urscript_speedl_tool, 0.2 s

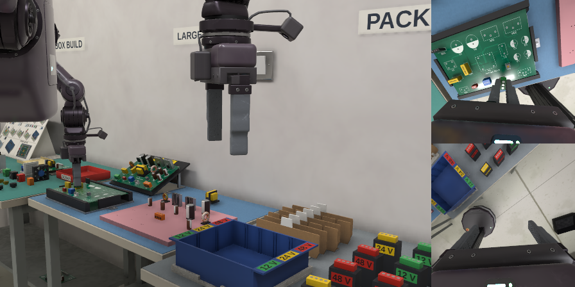R 14 87 596, 0 100 0, 24 0 -97, 110. L -436 343 1387, 0 100 0, 42 0 -91, 11. Base. Camera 409, 0 16 99, 100 0 0

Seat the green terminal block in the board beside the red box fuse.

speedl(in_tool([0.000, 0.000, 0.000, 0.00, 0.00, 0.00]), a=5) # right
rq_move(0) # right
speedl(in_tool([-0.068, -0.135, 0.001, -0.01, 0.01, 1.51]), a=5) # left
rq_move(240) # left
set_base([0.000, 0.000, 0.00])
